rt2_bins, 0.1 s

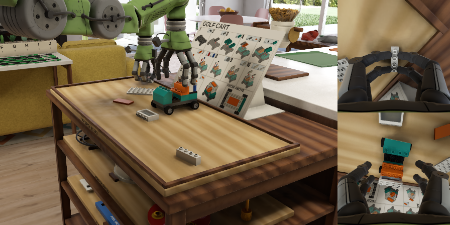R 605 -7 118, 1 0 -100, -22 98 0, 97, tips 19 -57 147, 18 56 147, -18 56 147, -18 -57 147. L 674 316 24, 0 0 -100, 85 52 0, 10, tips 18 14 130, 18 -12 130, -18 -12 131, -18 14 130. Base. Camera -14 -950 404, 50 80 -34, 85 -53 1

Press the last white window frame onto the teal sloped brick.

0 124 127 133 128 129 167 55 128 128 128 128 128 128 128 128 128 128 128 128 128 128 133 128 128 128 255 128 128 128 128 128 128 128 128 128 128 127 127 128 128 128
